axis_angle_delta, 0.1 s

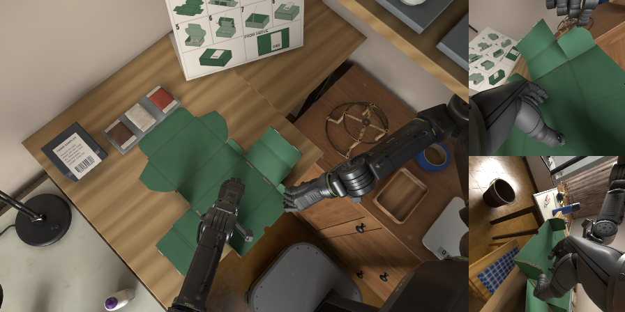R 409 -100 68, 48 -5 -87, 3 100 -4, 19, tips 14 17 90, 14 61 92, 6 36 62, -8 34 55, -17 33 50. L 515 12 14, 2 0 -100, -37 93 -1, 67, tips 12 2 104, 18 -78 105, 3 -77 105, -11 -79 102, -23 -80 90. Base. Camera 442 169 943, 17 -26 -95, -72 -69 6

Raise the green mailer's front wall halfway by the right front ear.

right position: 1.1 -0.1 -2.2; rotation: -0.02 -1.00 0.08 6.0; gripper: 1.9; thumb: 0.0 0.1 0.0; index: 0.0 0.0 0.0; middle: 0.0 0.0 0.0; ring: 0.0 0.0 -0.1; little: 0.0 0.0 -0.1
left position: 0.0 0.2 -1.1; rotation: 0.69 0.72 0.07 0.4; gripper: 6.5; thumb: 0.1 -0.3 0.1; index: 0.0 0.0 0.0; middle: 0.0 0.0 0.1; ring: 0.0 0.0 0.0; little: 0.0 0.0 0.0
base: 0.0 0.0 0.0
